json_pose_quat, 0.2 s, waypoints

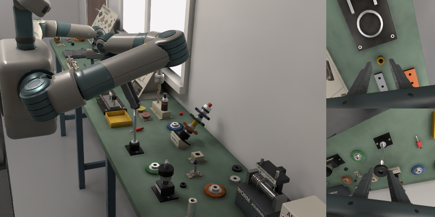R 443 -16 1070, 37 -21 -91, 49 87 0, 38. L 465 717 904, 0 0 -100, -99 17 0, 48. Base. Camera -14 -1385 1730, 35 83 -43, 93 -37 5
{"right": {"position": [0.443, -0.016, 1.070], "rotation": [0.208, 0.250, 0.944, -0.055], "gripper": 0.038}, "left": {"position": [0.465, 0.717, 0.904], "rotation": [0.001, -0.646, 0.764, 0.001], "gripper": 0.048}, "base": [0.000, 0.000, 0.000]}

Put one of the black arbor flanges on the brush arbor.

{"right": {"position": [0.443, -0.016, 1.065], "rotation": [0.209, 0.250, 0.944, -0.054], "gripper": 0.028}, "left": {"position": [0.464, 0.717, 0.904]}}
